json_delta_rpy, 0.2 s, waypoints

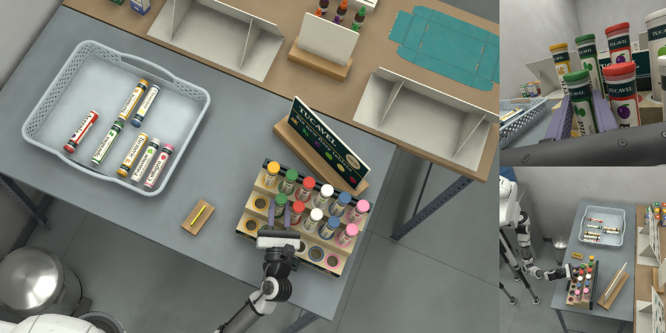R 694 -338 1030, 98 15 13, 15 -99 0, 28. Base. Camera 193 -250 2494, 37 1 -93, 20 -98 7

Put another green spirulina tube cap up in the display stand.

{"arm": {"position": {"x": 0.1, "y": -0.2, "z": 0.1}, "rotation": {"roll": 0.0, "pitch": 0.3, "yaw": -0.1}, "grip": 0.32}, "base": {"forward": 0.6, "left": 0.1, "turn_left": 0.0}}
